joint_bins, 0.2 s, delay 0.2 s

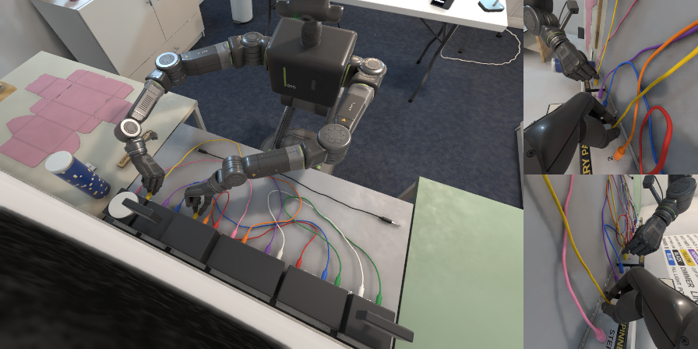R joints 101 53 -90 62 131 -50 -113, 710 -345 36, 66 0 -75, 0 100 0, 0, tips 18 36 124, 17 52 125, 7 45 63, -10 43 56, -22 42 51. L joints 102 -3 -93 52 82 -34 -45, 711 -155 37, 67 0 -74, 1 100 0, 0, tips 18 -37 124, 18 -53 126, 7 -45 63, -10 -43 56, -22 -42 51. Torso joints 135. Base. Camera 872 182 789, -44 -22 -87, -40 91 -3

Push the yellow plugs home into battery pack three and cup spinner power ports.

134 138 127 145 123 130 138 15 127 116 130 126 142 130 128 126 133 128 127 132 129 126 132 137 136 124 150 117 125 152 14 127 141 131 126 113 131 128 129 132 128 129 131 129 130 132 128 128 128 128
